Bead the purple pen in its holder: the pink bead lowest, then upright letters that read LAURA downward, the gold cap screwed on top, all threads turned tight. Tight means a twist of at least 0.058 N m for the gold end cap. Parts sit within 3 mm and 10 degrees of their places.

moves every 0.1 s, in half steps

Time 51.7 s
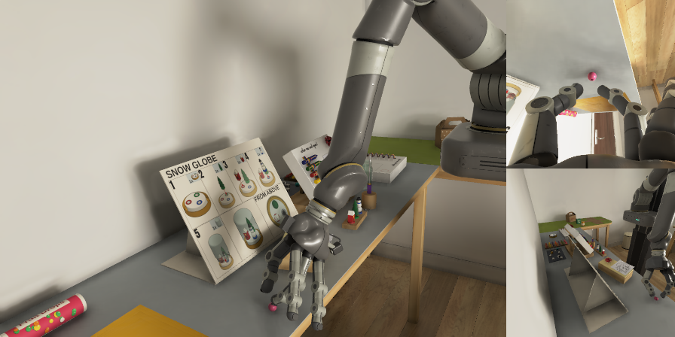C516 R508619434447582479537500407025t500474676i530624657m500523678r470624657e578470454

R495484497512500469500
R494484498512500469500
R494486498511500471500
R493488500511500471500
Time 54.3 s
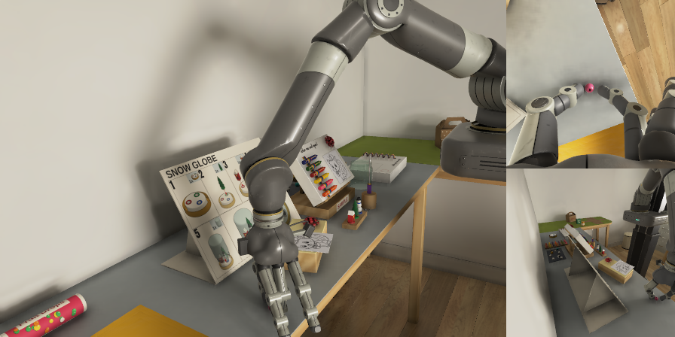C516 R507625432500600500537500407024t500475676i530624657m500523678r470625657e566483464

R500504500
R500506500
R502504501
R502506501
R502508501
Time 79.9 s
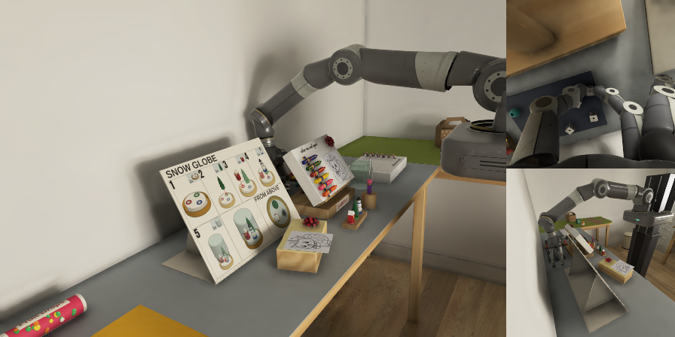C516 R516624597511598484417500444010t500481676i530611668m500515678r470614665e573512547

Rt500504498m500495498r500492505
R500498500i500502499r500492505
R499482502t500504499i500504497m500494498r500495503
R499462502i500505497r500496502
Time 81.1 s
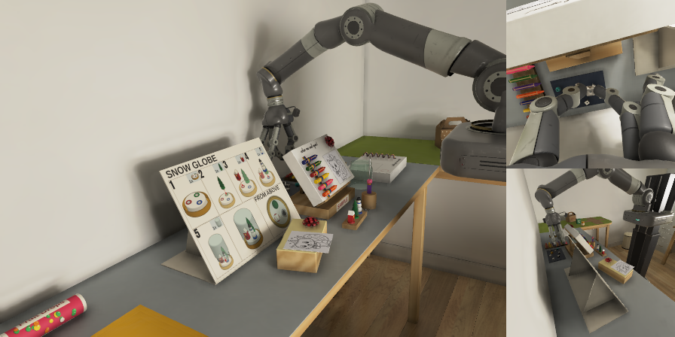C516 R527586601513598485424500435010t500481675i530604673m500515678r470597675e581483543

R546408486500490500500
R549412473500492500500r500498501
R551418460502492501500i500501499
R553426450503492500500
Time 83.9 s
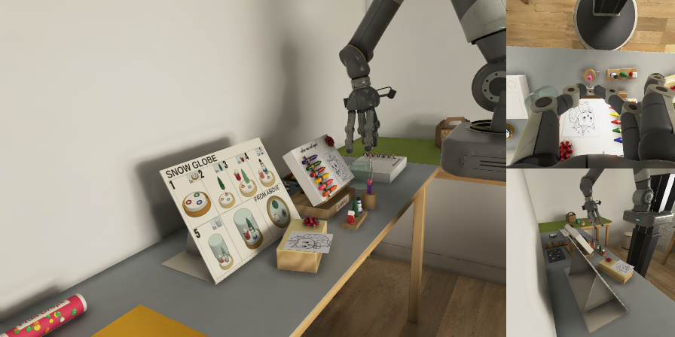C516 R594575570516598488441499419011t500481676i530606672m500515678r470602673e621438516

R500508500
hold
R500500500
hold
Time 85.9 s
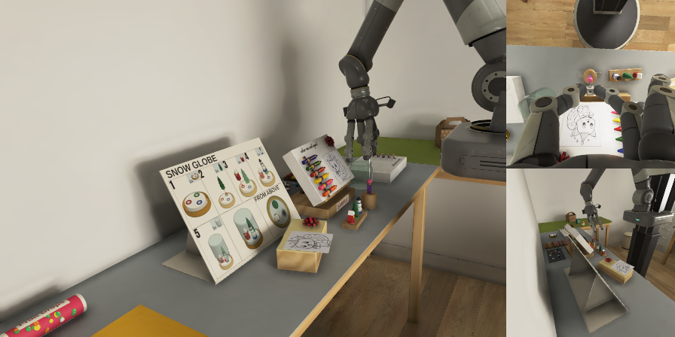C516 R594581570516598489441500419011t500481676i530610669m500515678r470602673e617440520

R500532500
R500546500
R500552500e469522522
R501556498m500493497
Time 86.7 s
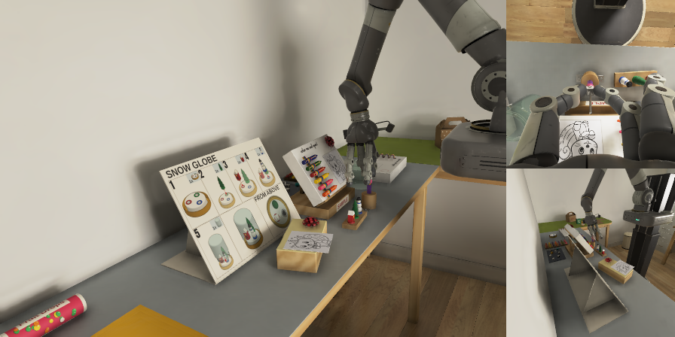C516 R594601570516598489441500419010t500481676i530604673m500515677r470598675e607449530

Rt500504498i500504497m500494498
Rt500504499i500507496r500502499
Ri500508495r500504498
Rt500503499i500506496m500495498r500503498
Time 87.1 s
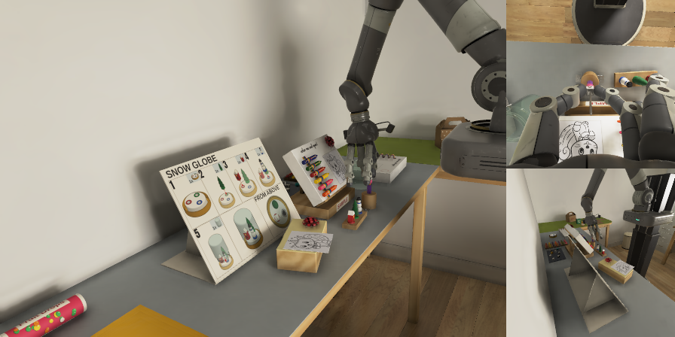C516 R594601570515598489441500419011t500481676i530608670m500515678r470599674e607449530

Rt500501499i500499500m500498499r500499500
Rt500499500i500495503m500501500r500497501
Rt500498500i500497502m500502500
Rt500497500m500503500r500499501
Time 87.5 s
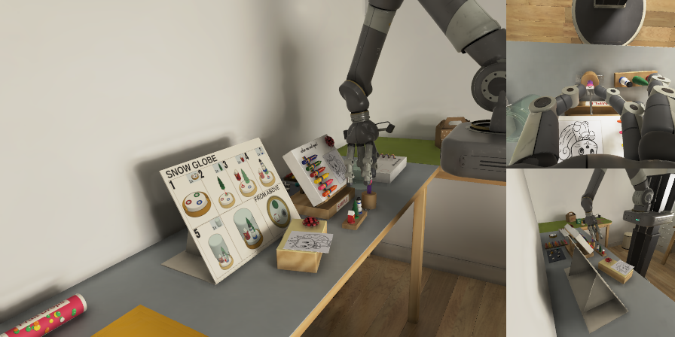C516 R594601570515598489441500419015t500479676i530605672m500517678r470597675e607449530

Rt500496500i500498501m500504500
Ri500504497m500505500r500508497
Ri500512492r500515491
Ri500515490r500516490
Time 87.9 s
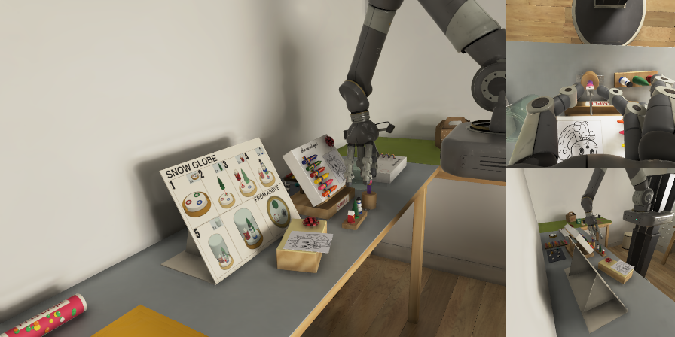C516 R594601570515598489441500419023t500476676i530612667m500522678r470607670e607449530

Ri500512491r500515490
Ri500507494r500513490
Ri500506494r500509493
Ri500504496r500504496
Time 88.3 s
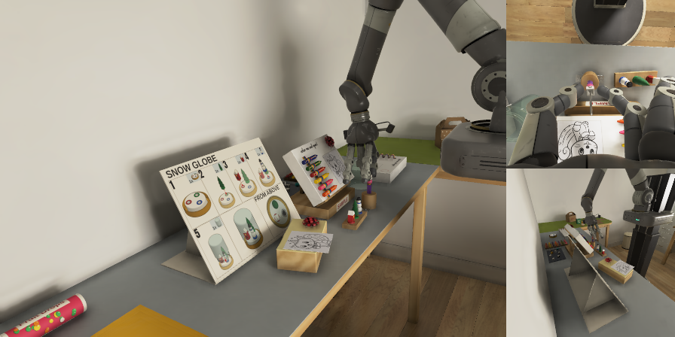C516 R594601570515598489441500419023t500476676i530619662m500522678r470621661e607449530

Rr500505496
Ri500503497r500504496
R500496500i500503497
R500480500r500501498
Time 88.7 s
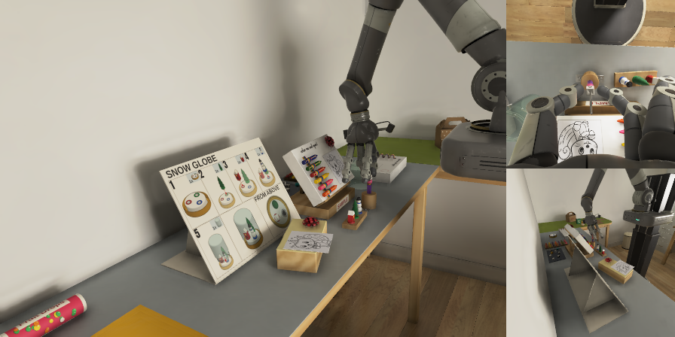C516 R594600570515598489441500419023t500476676i530618663m500522678r470624657e607449530

R500456500i500503497
R500426500i500503497
R499406502r500501500
R487406511r500500501
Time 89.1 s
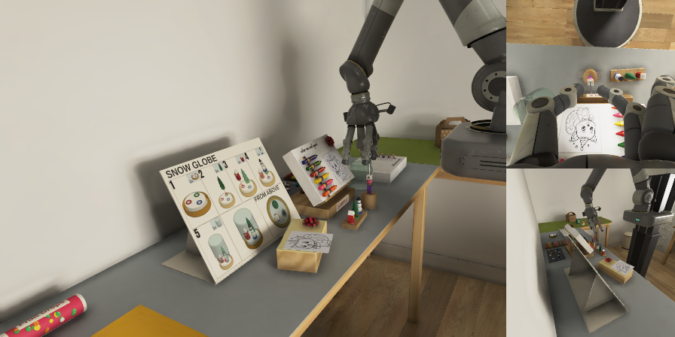C516 R594583570515598489442500419023t500476676i530616665m500522678r470626656e615442522

R472414522i500506495r500500501
R451428541i500506495
R432438557500500500500
R422446565i500505496
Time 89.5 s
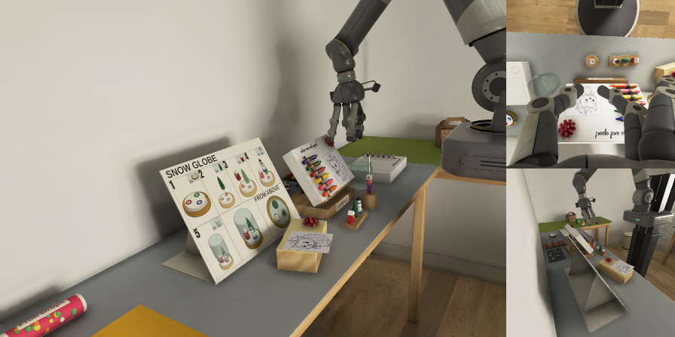C516 R582567580515598490441500419023t500476676i530618663m500522678r470624658e616440520

R420450568i500505496e457528526
R418458570502500501500i500505496
R414468572i500504496
R416488573r500502498
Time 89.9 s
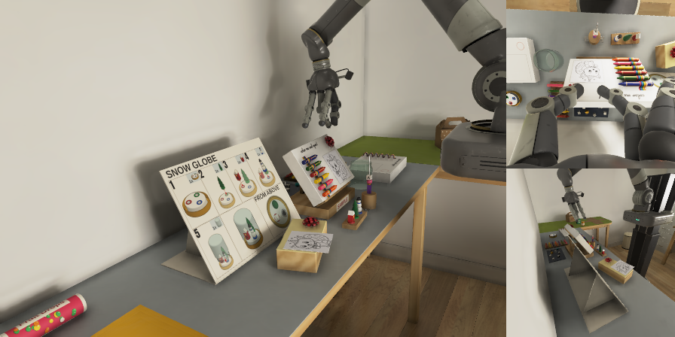C516 R564559595514598490441500419023t500476676i530622659m500522678r470623658e607448527

R416508573500498503500i500503497
R418534570502498504500i500505496
R425554567
R433572560502500504500i500502498
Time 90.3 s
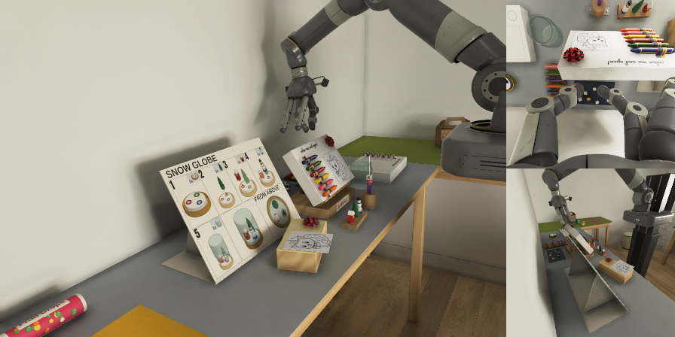C516 R547567610514599490442500419023t500476676i530625657m500522678r470623659e595464540

R439584555504498505500
R447594550504496505500
R453598545504494505500
R462604539504492505500
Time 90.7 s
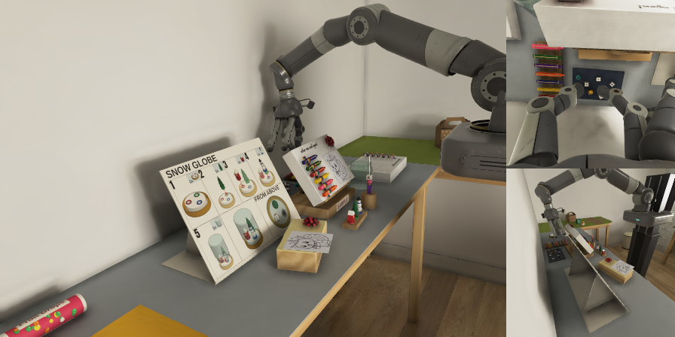C516 R536587620512599492445499417023t500476676i530625657m500522678r470623659e587485551

R467606536505490506500
R474606530505490506500
R477602525505490506500
R483582517504490505500
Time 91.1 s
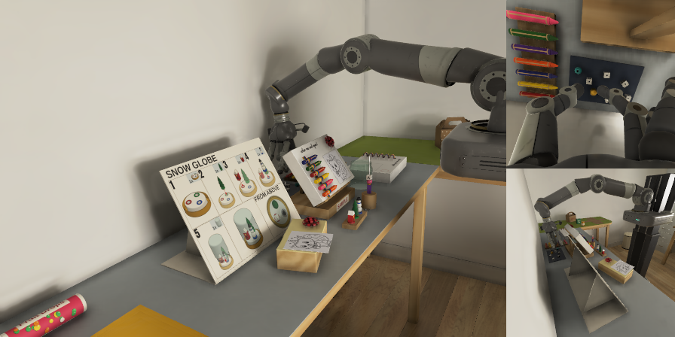C516 R530609626509599495451500413023t500476676i530625657m500522678r470623659e584505557

R490558510502492504500
R495530507
hold
hold
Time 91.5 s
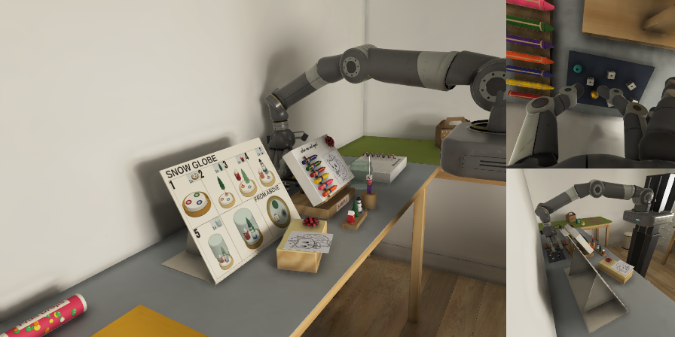C516 R529614627508600496453500412023t500476676i530625657m500522678r470623659e583512559

hold
R501512498
R501524498
R501534498
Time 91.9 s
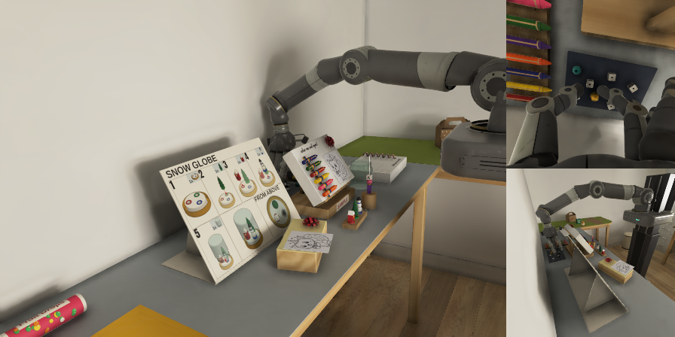C516 R530617627508600496453500412023t500476676i530625657m500522678r470623659e583513559

R500538500
R502534501
R500522500
R500510500
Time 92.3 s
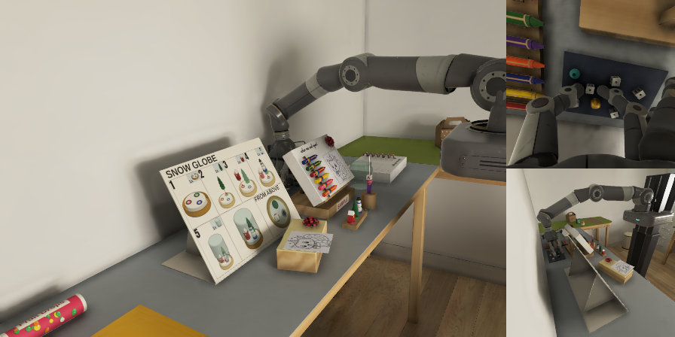C516 R530624627508600496453500412023t500476676i530625657m500522678r470623659e583518559

hold
hold
Rt500504500m500496500r500502498
Rt500505500
Rt500505500m500495500
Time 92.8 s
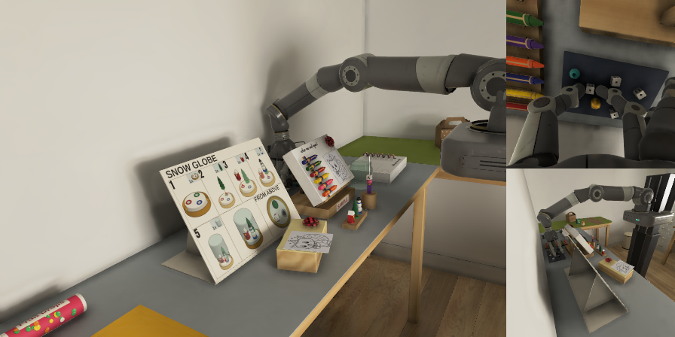C516 R530624627508600496453500412017t500479676i530625657m500519678r470622659e583519559

Rt500505500m500495500
Rt500501500m500499500
Rt500503499i500498502m500495498r500501499
Rt500507498i500493506m500490496r500498502
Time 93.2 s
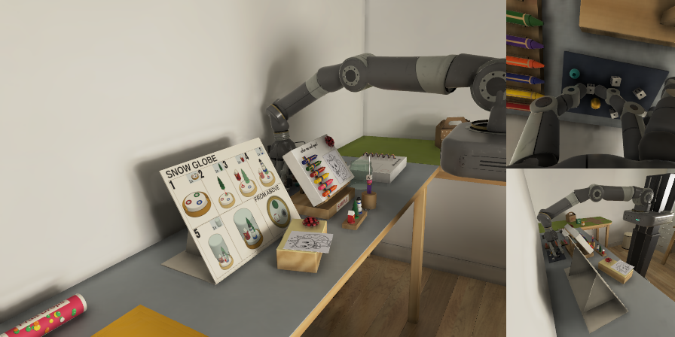C516 R530624627508600496453500412012t500481676i530624658m500516678r470621660e583519559

Rt500509496i500493506m500486494r500494505
Ri500492506m500487495r500492506
Rt500509497i500492506m500486495r500492506
Ri500492506r500494504
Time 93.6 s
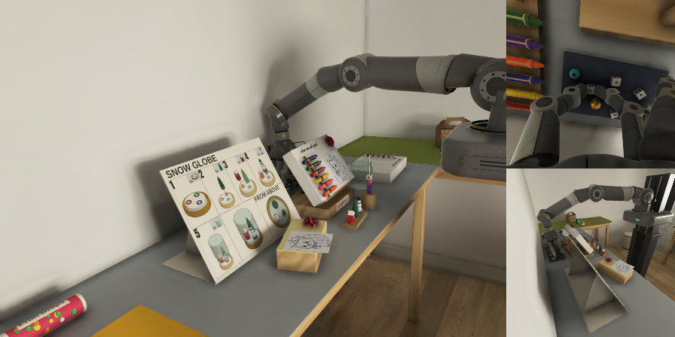C516 R530624627508600496453500412010t500482675i530614666m500516677r470609669e583519559

Ri500492505r500498501
Ri500492505
R500498500i500492505r500503498
R500484500i500492505
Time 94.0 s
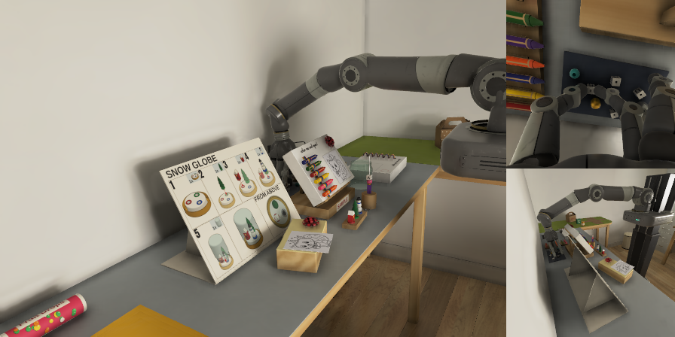C516 R530624627508600496453500412010t500482676i530604672m500516678r470604673e583518559

R501464498
R502438497e497448488
R503418495500502500500
R507406490498506499500
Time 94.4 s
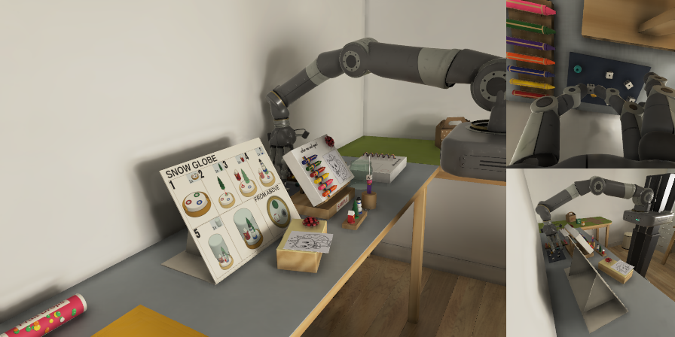C516 R530609626507600496452500412010t500482676i530600675m500516678r470605672e583508557

R512402484498508496500
R517400480500508497500
R520402475500506497500
R526404470497506498500
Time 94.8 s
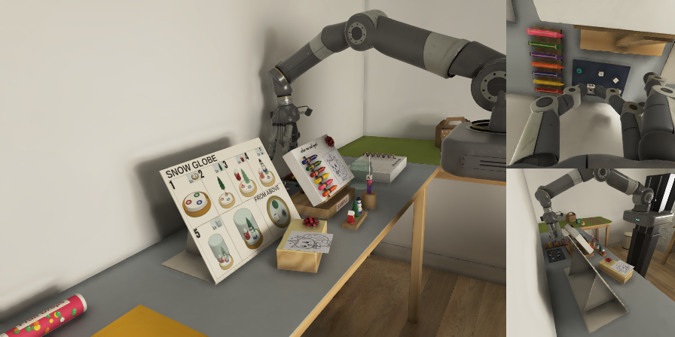C516 R534587621509600495448500415010t500482676i530600675m500516678r470606672e586489552

R530408468497506498500
R537412462
R543418457500502497500
R549424452
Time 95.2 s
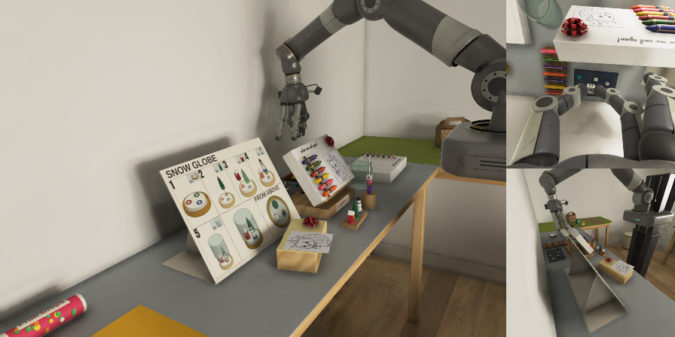C516 R543569613509599495446501416010t500482676i530600675m500516678r470606672e592470544

R556432449497502498500
R563442447e543428447
R569454441498500499500
R571468435
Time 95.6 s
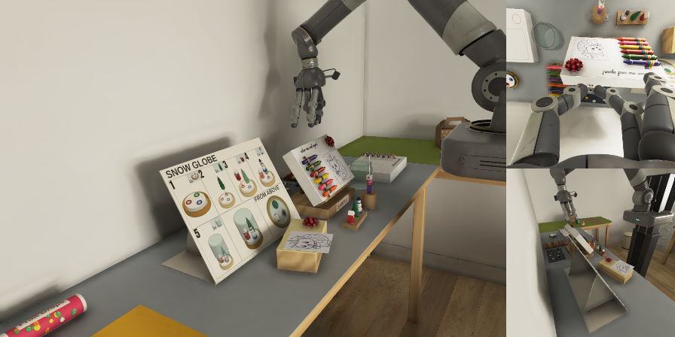C516 R557557601509599495445500416010t500482676i530600675m500516678r470606672e603453532

R576484434
R578500435498498499500
R578512435500496500500
R578520435
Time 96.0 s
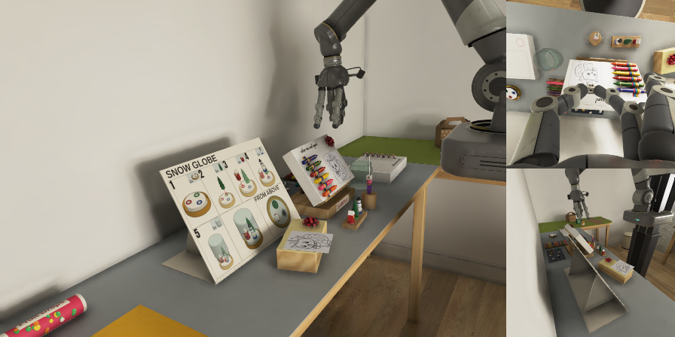C516 R574558586508600495447500415010t500482676i530600675m500516678r470606672e616441520

R578526435500498500500
R576532439500496500500
R572536443500496500500
R558544453500496500500
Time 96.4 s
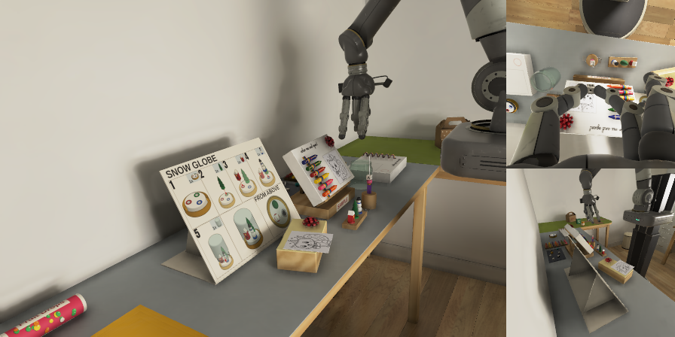C516 R590565573507600496449501414010t500482676i530600675m500516678r470606672e626435512

R543550464
R523550482498498499500
R508542496
R500524500
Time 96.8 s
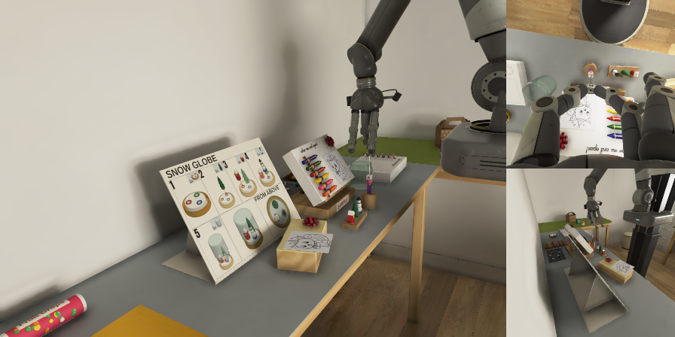C516 R594575570508600496450500413010t500482676i530600675m500516678r470606672e626435513

hold
hold
hold
R500490507
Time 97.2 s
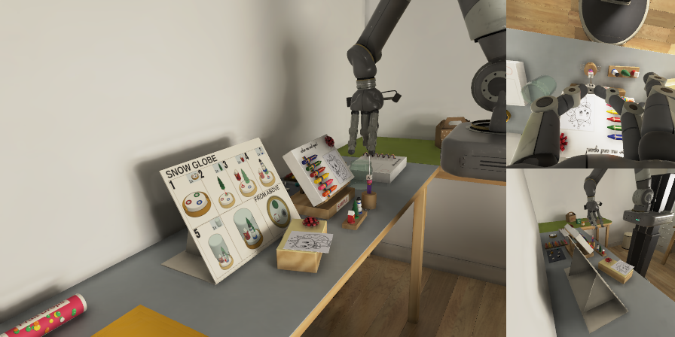C516 R594575570508600496450500413010t500482676i530600675m500516678r470606672e625435514

R502480518
R504478535
R504482550
R504486557
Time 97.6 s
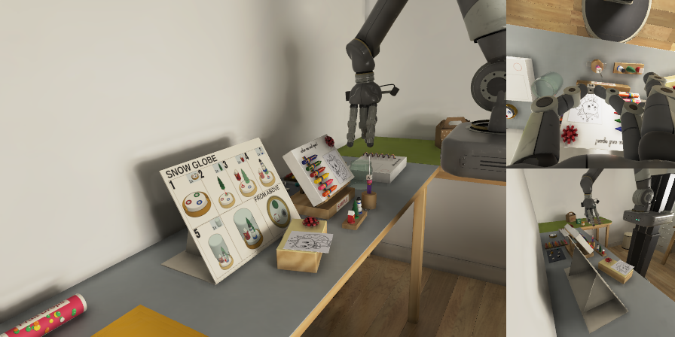C516 R595571579508600496450500413010t500482676i530600675m500516678r470606672e625436516

R505488555
R505490545
R503492534e489508512
R501496516e490504503
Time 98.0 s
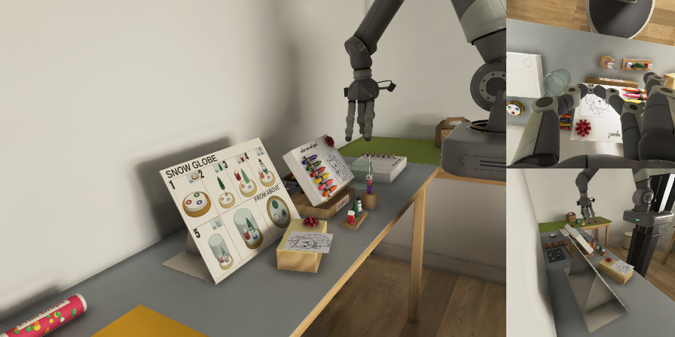C516 R596568588508600496450500413010t500482676i530600675m500516678r470606672e623438520

hold
R500500500
hold
hold
hold
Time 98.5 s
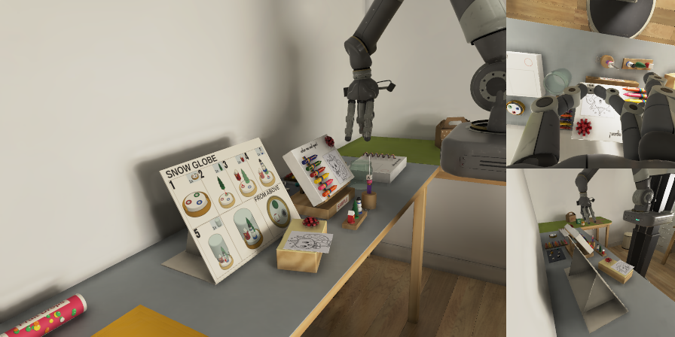C516 R596569588508600496450500413010t500482676i530600675m500516678r470606672e623438520

R500500483
R497498466
R493498448500498500500
R492500435
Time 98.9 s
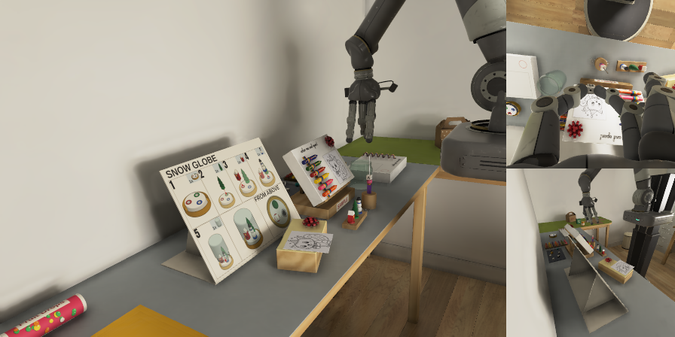C516 R595568579508600496451500413010t500482676i530600675m500516678r470606672e625436516

R494510437
R494520447
R496530468
R498532489
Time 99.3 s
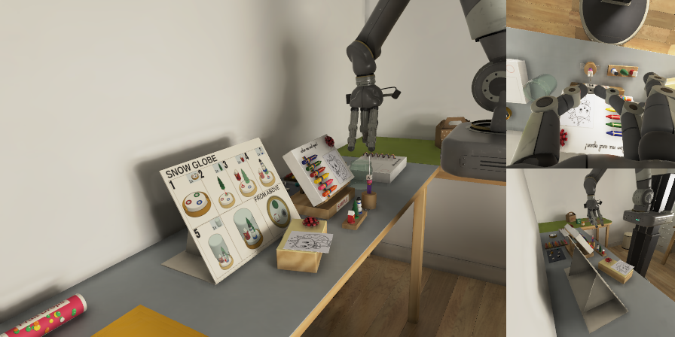C516 R594573570508600496451500413010t500482676i530600675m500516678r470606672e626435512

R500520500
hold
hold
hold
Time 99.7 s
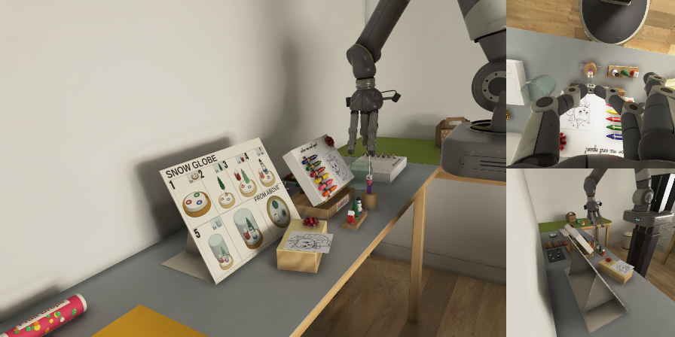C516 R594575570508600496451500413010t500482676i530600675m500516678r470606672e624436514

R500502500
R500506500
R500508500
R500510500
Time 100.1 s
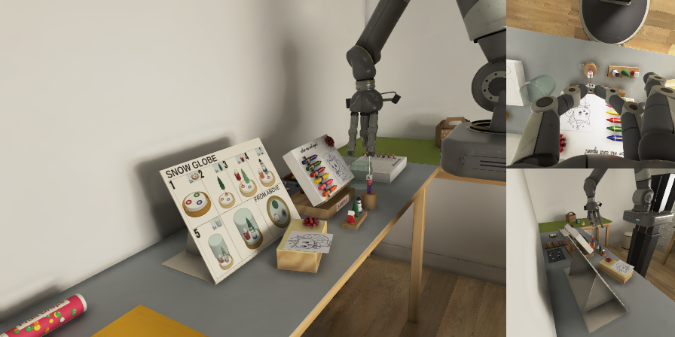C516 R594576570508600496451500413010t500482676i530600675m500516678r470606672e624436514

R500510500
R500508500
R500506500
R501508498
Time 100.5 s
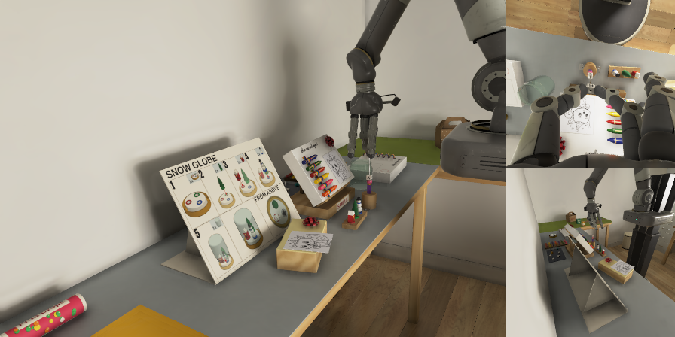C516 R594578570508600496451500413010t500482676i530600675m500516678r470606672e623436515

R501510498
R502510501
R500508503
R499508502
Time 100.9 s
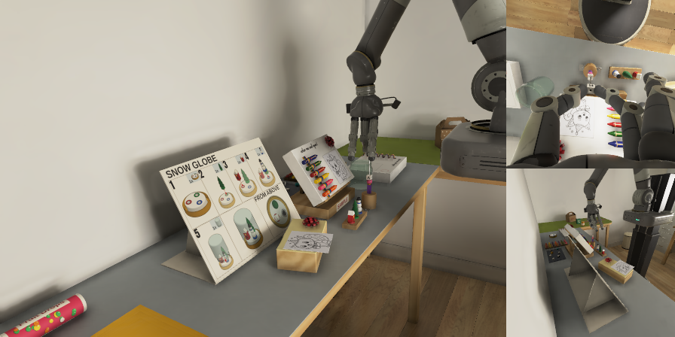C516 R594580570508600496451500413010t500482676i530600675m500516678r470606672e622437516

R500508500
R500506500
hold
R500500500
hold
R500502500
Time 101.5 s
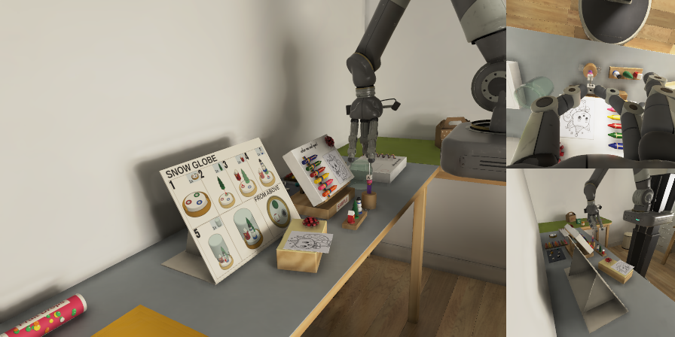C516 R594581570508600496451500413010t500482676i530600675m500516678r470606672e621438517

R500510500
R500522500
R500536500
R503544500
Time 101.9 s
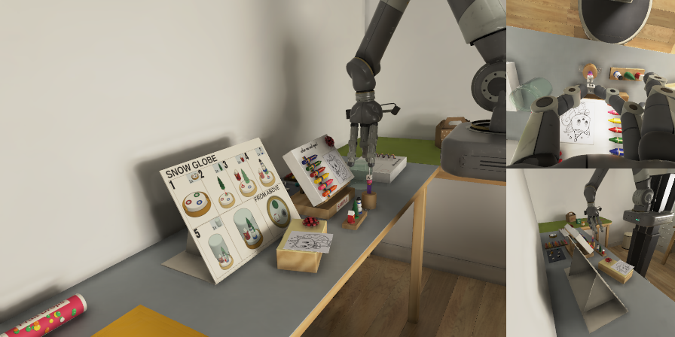C516 R594586570508600496451500413010t500482676i530600675m500516678r470606672e618439520

R503546500
R500544500
R500534500
R500524500
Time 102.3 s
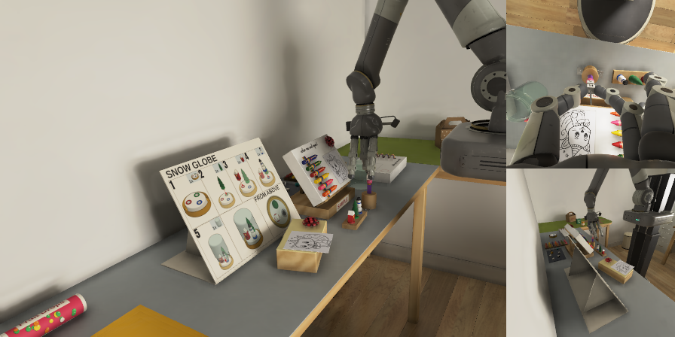C516 R594595570508600496451500413010t500482676i530600675m500516678r470606672e614444526

hold
R501502498
hold
hold
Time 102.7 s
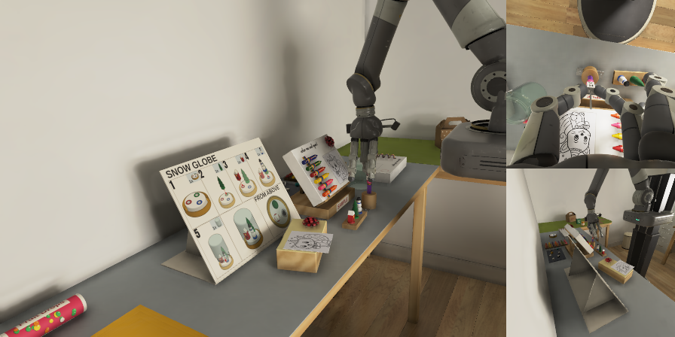C516 R594597570508600496451500413010t500482676i530600675m500516678r470606672e613444526

Rt500507497m500490496r500501499
Rt500502499m500497499r500501500
Rt500499500m500501500r500501500
Rt500498500m500502500
Rt500497500m500503500
Rt500496500m500504500
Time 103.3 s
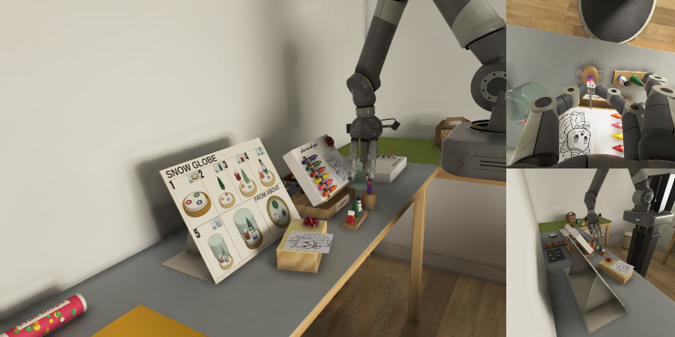C516 R594597570508600496451500413015t500480676i530600675m500518678r470606672e613444526

Rt500495500i500512492m500504500r500508494
Ri500518488r500507495
Ri500519487r500514490
Ri500514490r500512491
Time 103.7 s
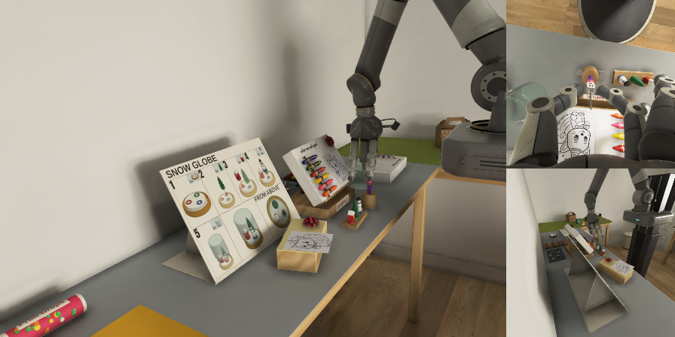C516 R594597570508600496451500413023t500476676i530615665m500522678r470610669e613444526

Ri500508493r500509493
Ri500505496r500505496
Rr500505496
Rr500505496
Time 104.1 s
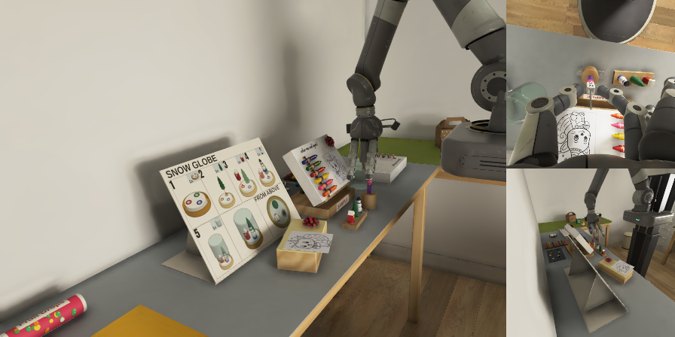C516 R594597570508600496451500413023t500476676i530624657m500522678r470617663e613444526

Rr500505496
R500496500r500505495
R500478500
R500452500r500504496
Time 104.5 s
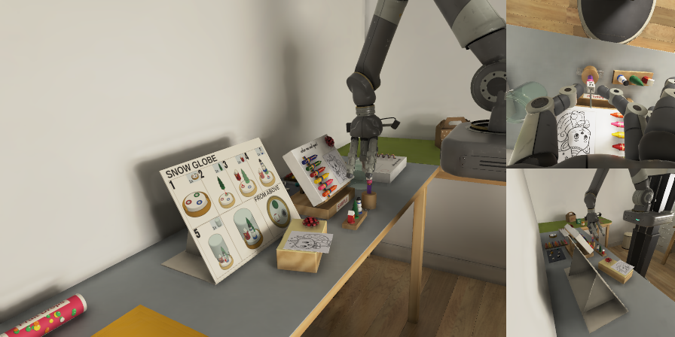C516 R594595570508600496451500413023t500476676i530625657m500522678r470620661e614443525

R500422500r500503497
R492404504r500503497
R467410516500504500500
R439426530498510499500r500503497
